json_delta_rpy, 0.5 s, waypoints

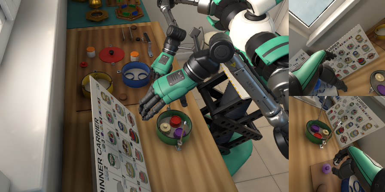R 408 22 84, -1 1 -100, 71 70 0, 19, tips 15 30 124, 24 64 125, 6 64 125, -10 41 66, -21 40 59. L 504 333 316, 0 0 -100, -100 0 0, 96, tips 15 12 123, 21 -106 124, 4 -106 125, -13 -107 122, -28 -104 102. Base. Camera 646 716 802, -15 -66 -74, -98 19 2

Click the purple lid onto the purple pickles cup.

{"right": {"position": {"x": -0.8, "y": -2.1, "z": -11.1}, "rotation": {"roll": -0.1, "pitch": 0.3, "yaw": -0.4}, "thumb": {"thumb_x": -0.7, "thumb_y": -0.5, "thumb_z": 0.1}, "index": {"index_x": 0.0, "index_y": 0.1, "index_z": 0.0}, "middle": {"middle_x": 0.0, "middle_y": 0.1, "middle_z": 0.0}, "ring": {"ring_x": 0.0, "ring_y": 0.1, "ring_z": -0.4}, "little": {"little_x": 0.0, "little_y": -0.9, "little_z": 0.9}}, "left": {"position": {"x": 0.7, "y": 0.7, "z": -0.7}}}
